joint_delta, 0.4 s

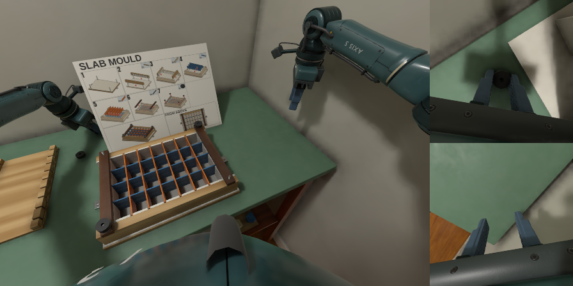R joints 90 25 -79 54 -96 99 133, 609 -218 164, 0 0 -100, 97 -24 0, 44. L joints 78 53 -92 49 101 -58 155, 605 481 16, 32 -10 -94, -31 -95 0, 27. Torso joints 410. Base. Head 3 46. Camera 110 4 479, 70 3 -72, 5 -100 0

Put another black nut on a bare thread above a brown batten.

R500500500499500500500500 L570530516548470422534474 E501500
